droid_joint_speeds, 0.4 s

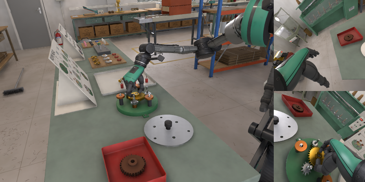R joints -15 53 35 99 70 -66 -17, 425 -530 48, 1 5 -100, 100 6 1, 13, tips 17 27 108, 18 64 110, 6 44 63, -10 42 56, -22 42 51. L joints 105 29 -78 115 65 -97 82, 461 0 264, 0 0 -100, -100 0 0, 96, tips 15 12 123, 21 -106 124, 4 -106 125, -13 -107 122, -28 -104 102. Torso joints 235. Camera 891 87 468, -54 -71 -46, -77 63 -6

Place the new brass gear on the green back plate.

[0.00, 0.00, 0.00, 0.00, 0.00, 0.00, 0.00, 0.80, -0.002, -0.016, 0.000, -0.001, 0.018, -0.001, 0.000, -0.001, 0.005, 0.000, -0.002, 0.003, 0.000, 0.000, 0.000, 0.00, 0.00, 0.00, 0.00, 0.00, 0.00, 0.00, 0.00, 0.000, 0.000, 0.000, 0.000, 0.000, 0.000, 0.000, 0.000, 0.000, 0.000, 0.000, 0.000, 0.000, 0.000, 0.000, 0.000]
